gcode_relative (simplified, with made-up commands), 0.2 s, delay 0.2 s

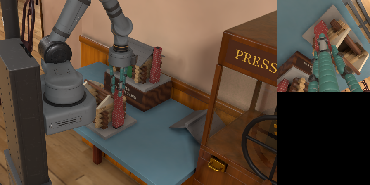R 360 145 210, 0 0 -100, -96 -26 0, 34. Base. Camera -308 -1050 997, 47 73 -50, 86 -51 7

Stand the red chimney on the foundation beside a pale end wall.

G91 G1 X0.2 Y0.7 Z-2.0 A0.2 B-0.1 C0.0 S23.4
